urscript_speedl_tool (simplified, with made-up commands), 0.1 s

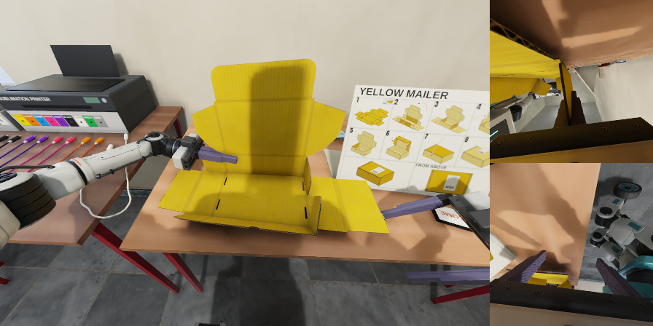R 352 386 155, -69 71 12, -18 0 -98, 127. L -35 330 385, 98 7 -17, 17 0 98, 3. Base. Camera 414, 0 67 74, 100 0 0

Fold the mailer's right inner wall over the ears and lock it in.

right: speedl(in_tool([-0.057, -0.004, 0.063, 0.00, 0.00, 0.00]), a=5)
right: rq_move(3)
left: speedl(in_tool([0.000, 0.000, 0.000, 0.00, 0.00, 0.00]), a=5)
left: rq_move(255)
set_base([0.000, 0.000, 0.00])
